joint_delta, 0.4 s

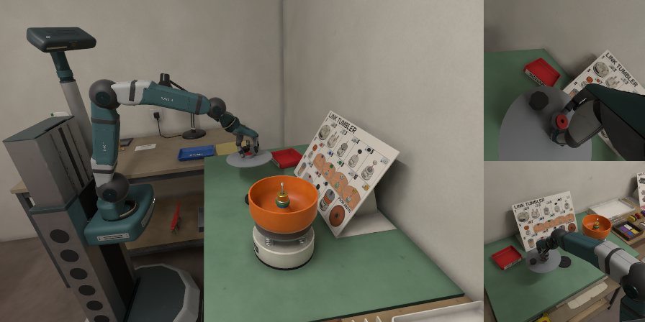R joints -9 6 104 32 0, 584 94 131, 0 0 -100, 99 15 0, 21, tips 15 21 124, 15 70 125, 7 45 63. Torso joints 413. Camera 519 -873 575, 3 90 -44, 99 -7 -8

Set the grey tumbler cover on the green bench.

R408548540410502485t501519496i503481494m500500500
